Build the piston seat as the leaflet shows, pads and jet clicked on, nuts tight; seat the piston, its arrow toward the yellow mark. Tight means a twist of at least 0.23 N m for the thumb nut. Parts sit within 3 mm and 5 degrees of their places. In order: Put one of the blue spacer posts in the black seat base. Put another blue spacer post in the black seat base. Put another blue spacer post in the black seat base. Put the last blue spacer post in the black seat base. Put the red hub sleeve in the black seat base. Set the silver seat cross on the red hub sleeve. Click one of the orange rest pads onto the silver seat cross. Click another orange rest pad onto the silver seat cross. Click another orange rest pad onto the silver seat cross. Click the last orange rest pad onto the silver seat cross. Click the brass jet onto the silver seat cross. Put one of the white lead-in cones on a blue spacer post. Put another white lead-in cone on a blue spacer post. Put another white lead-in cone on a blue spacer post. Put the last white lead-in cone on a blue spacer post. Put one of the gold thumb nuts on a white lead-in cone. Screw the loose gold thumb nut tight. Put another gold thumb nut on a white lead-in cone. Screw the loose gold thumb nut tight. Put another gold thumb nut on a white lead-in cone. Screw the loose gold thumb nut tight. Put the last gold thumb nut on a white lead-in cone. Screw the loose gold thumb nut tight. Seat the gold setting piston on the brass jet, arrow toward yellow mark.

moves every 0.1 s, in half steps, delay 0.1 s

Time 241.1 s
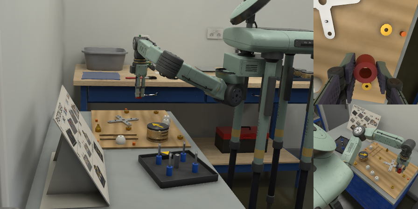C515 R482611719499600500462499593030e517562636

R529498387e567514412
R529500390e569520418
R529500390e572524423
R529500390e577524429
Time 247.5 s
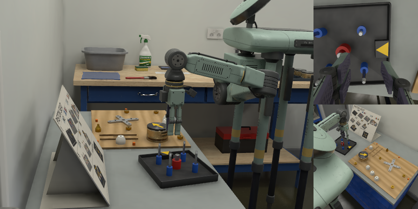C515 R518609576500600499470501595046e604569597

R452506604502516499500e466494497
R454506603502516499500e463494497
R454504603501516502500e459492498
R454506603501516502500e450492499
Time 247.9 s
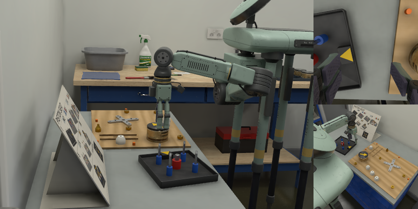C515 R507610599500600499482501598081e595567596

R454506603503514500500e444492501
R454506603502514499500e438490503
R454506600500516500500e435490505
R454506603501516502500e430490509
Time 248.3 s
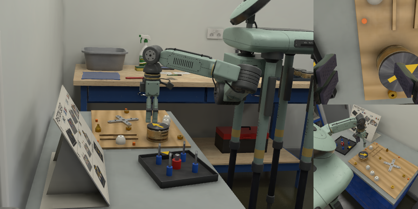C515 R497611620501600499493501600082e583565597

R454506600503514500500e428490513
R452506604503516500500e421490518
R452506604500516500500e418490523
R454504603501516502500e416498524
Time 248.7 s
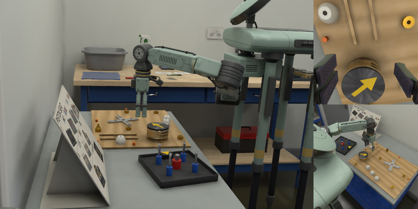C515 R489612639501600500502500600082e571563599

R454504603501516502500e405522522
R454506600501516502500e404526528
R454508600500514500500e408512540
R454506600500514500500e415498550
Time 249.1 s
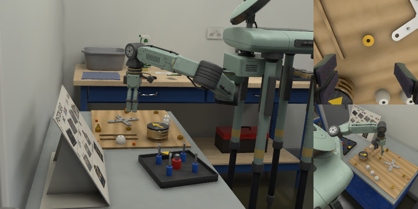C515 R477614662501600500515500599082e547565606

R454504600501516502500e418498554
R458506595501518502500e426502554
R464512583501518502500e438502550
R469526570501512502500
